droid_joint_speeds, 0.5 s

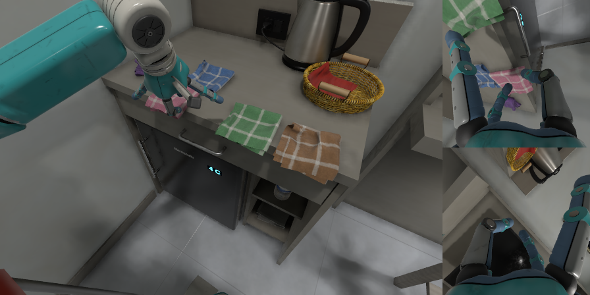R joints 4 34 -29 124 -10 -43 42, 484 -206 349, 93 25 -26, 25 7 97, 18, tips 0 -16 123, 96 0 109, 0 16 123, -96 0 108. L joints 7 26 -18 112 9 -92 51, 424 323 200, 38 17 -91, -81 -41 -42, 25, tips 0 19 123, 92 0 112, 0 -19 123, -95 0 110. Torso joints 521. Base. Head 31 49. Camera 143 41 482, 56 34 -75, 52 -85 0

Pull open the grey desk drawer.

[0.00, 0.00, 0.00, 0.00, 0.00, 0.00, 0.00, 0.86, 0.000, 0.000, 0.000, 0.000, 0.000, 0.000, 0.000, 0.000, 0.000, 0.000, 0.000, 0.000, -0.54, 0.10, -0.16, 0.15, -0.39, 0.90, 0.01, 0.80, 0.000, 0.000, 0.000, 0.003, 0.000, -0.002, 0.000, 0.000, 0.000, 0.000, 0.000, 0.000, 0.000, 0.000, 0.000, 0.000, 0.00, 0.00]
